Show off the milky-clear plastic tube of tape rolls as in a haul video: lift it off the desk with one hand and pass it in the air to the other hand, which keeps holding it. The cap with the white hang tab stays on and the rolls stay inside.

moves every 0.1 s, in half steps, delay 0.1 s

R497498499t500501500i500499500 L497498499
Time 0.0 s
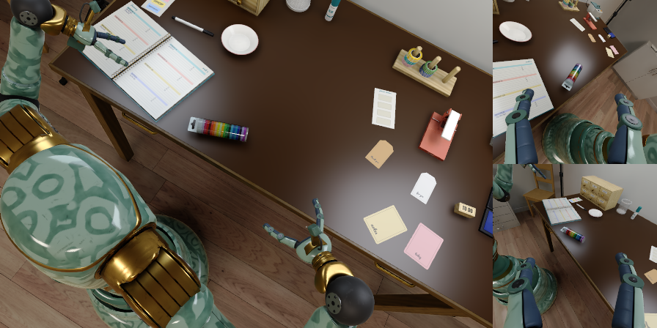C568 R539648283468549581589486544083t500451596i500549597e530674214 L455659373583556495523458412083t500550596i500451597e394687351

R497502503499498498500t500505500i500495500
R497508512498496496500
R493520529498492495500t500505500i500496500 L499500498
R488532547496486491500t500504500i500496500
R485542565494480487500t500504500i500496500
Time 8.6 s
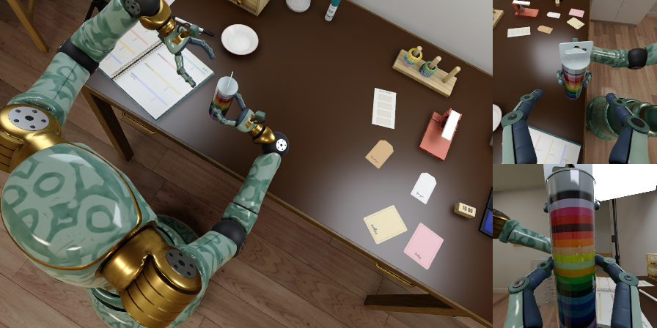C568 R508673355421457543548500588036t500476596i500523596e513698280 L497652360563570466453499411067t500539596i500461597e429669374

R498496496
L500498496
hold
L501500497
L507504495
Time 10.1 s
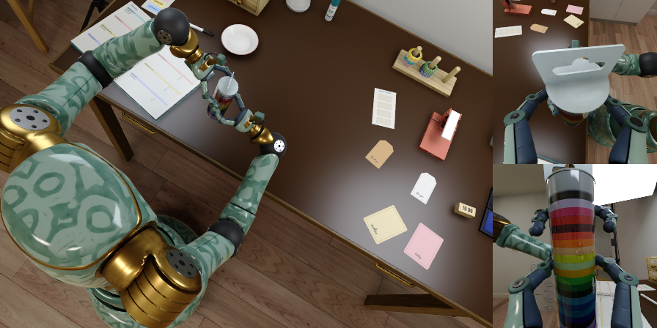C568 R508672354423454543549500587036t500476596i500523596e512699280 L510663353562570465452499412055t500534596i500468596e436675370

Lt500498499i500503500
Lt500496500i500505500
Lt500496500i500505500
Lt500496500i500505500
Lt500497500i500505500
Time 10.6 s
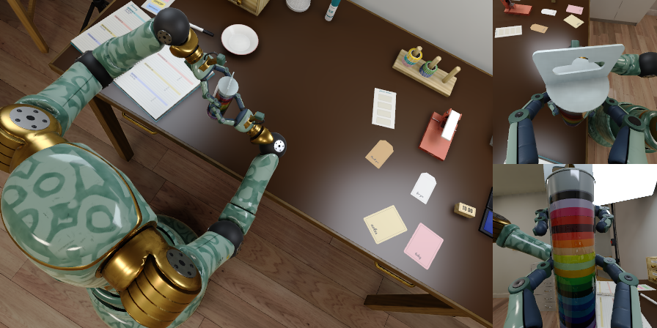C568 R508672354423454543549500587036t500476596i500523596e512699280 L510663354562571465452499412044t500530596i500475597e436675370

Lt500497500i500505500
Lt500495500i500499500
Li500499500
Lt500499500i500504500
hold
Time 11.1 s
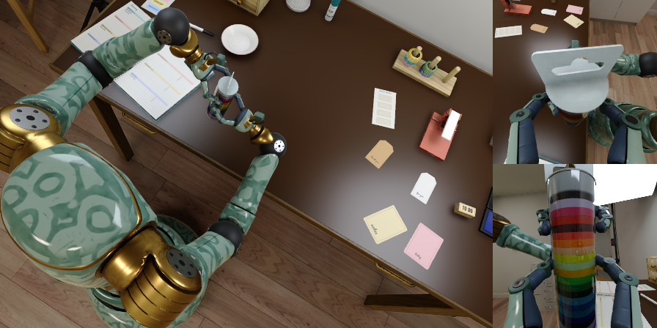C568 R508672354423454543549500587036t500476596i500523596e512699280 L509663354562571465452499412040t500526596i500475597e436675370

hold
Lt500499500
L498498496
L498498495
Li500504499
hold
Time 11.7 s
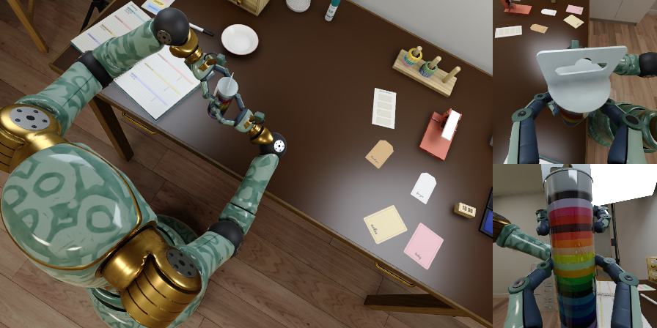C568 R508672354423454543549500587036t500476596i500523596e512699280 L509663353562570465452499412040t500527596i500476597e436675370

hold
Rt500502500i500496500
Rt500499500i500499500
Rt500498500i500502500
Rt500496500i500505500
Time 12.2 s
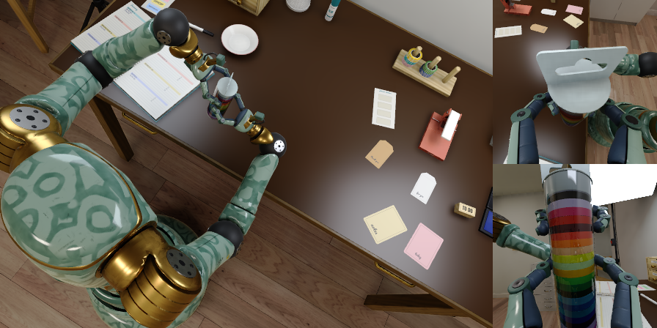C568 R508672354423454543549500587038t500474596i500523596e512699280 L509663353562571465452499412040t500527597i500476597e436675370

Rt500495500i500508500
Rt500495500
Rt500498500i500504500
hold
R503498497t500490500i500510500
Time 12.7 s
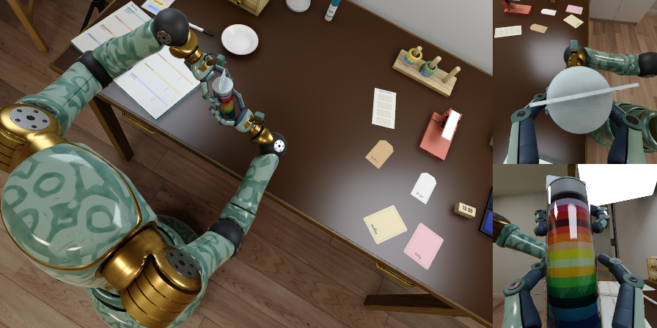C568 R508672354423454543549500587051t500469596i500530596e512699280 L509663353562571465452499412040t500527597i500476597e436675370

R506498493e513494499
R518498486i500509500
R538500477
R561500465
R580498452
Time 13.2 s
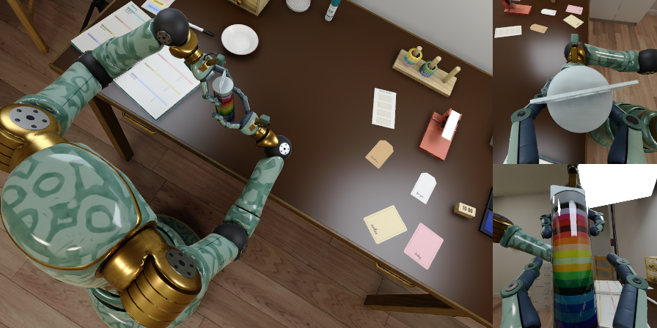C568 R512672352423454543549500587070t500459596i500540597e515698278 L509663353562570465452499412040t500528597i500476597e436675370

R585498450
R578498453
R560498463
R538498477
R519496488
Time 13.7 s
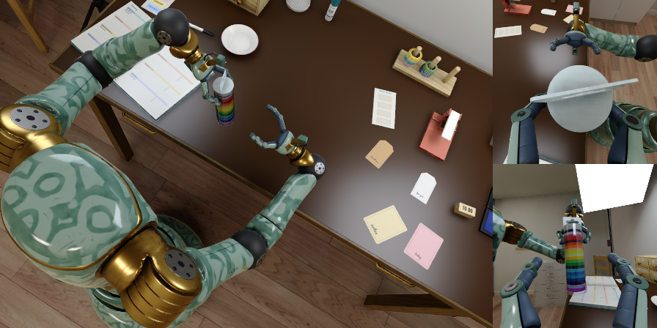C568 R533672341423454543549500587071t500459596i500541597e525694274 L509663353562571465452499412040t500528597i500476597e436675370

R506498493
hold
hold
R497498499
hold
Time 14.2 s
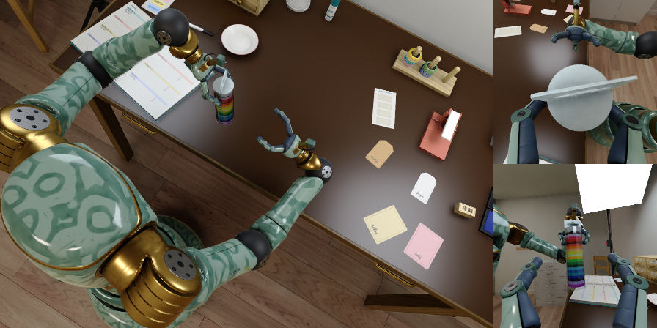C568 R535672339423453543549500587071t500459596i500541597e526693273 L509663353562571465452499412040t500528597i500476597e436675370

hold
R496498500
hold
hold
hold
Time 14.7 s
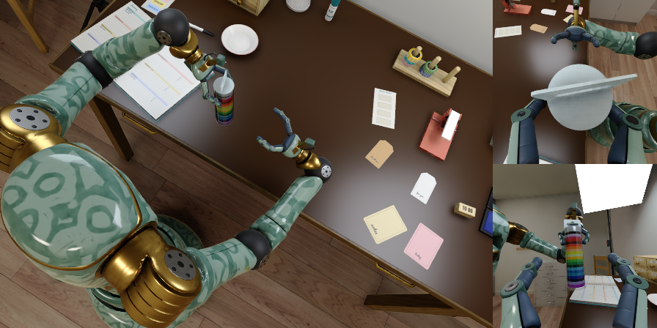C568 R535672339423454543549500587071t500459596i500541597e526693274 L509663353562571465452499412040t500528597i500476597e436675370

hold
hold
hold
hold
hold
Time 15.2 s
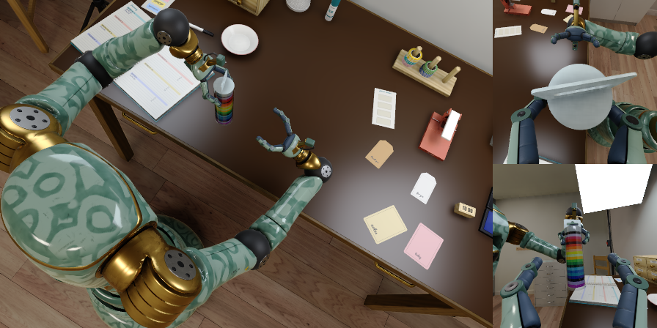C568 R535672339423453543549500587071t500459596i500541597e526693274 L509663353562571465452499412040t500528597i500476597e436675370

hold
hold
hold
hold
hold
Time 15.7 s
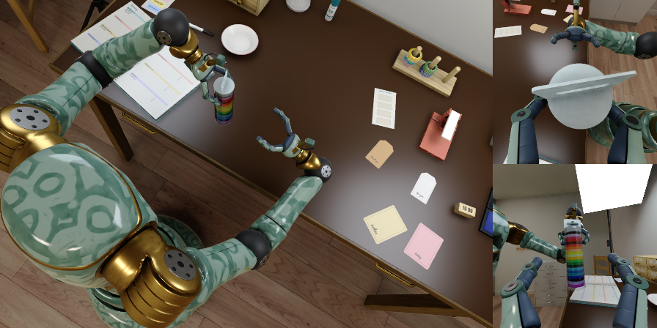C568 R535672339423453543549500587071t500459596i500541597e526693274 L509663353562571465452499412040t500528597i500476597e436675370

hold
hold
hold
hold
hold
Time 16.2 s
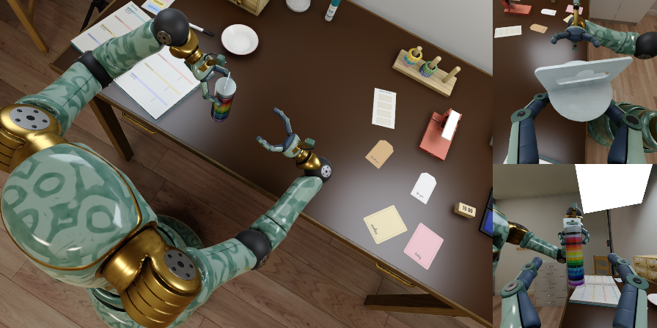C568 R535672339423453543549500587071t500459596i500541597e526693274 L509663353562571465452499412040t500528597i500476597e436675370

done
